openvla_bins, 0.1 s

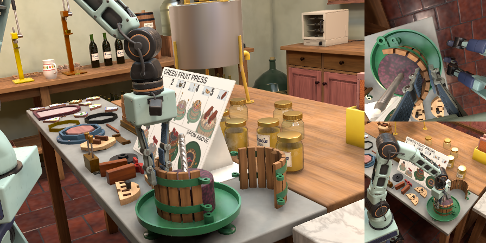R -53 113 930, 9 96 26, -88 20 -43, 18. Base. Camera 493, -9 -96 -27

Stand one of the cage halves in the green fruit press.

128 128 128 128 128 128 72 128 128 128
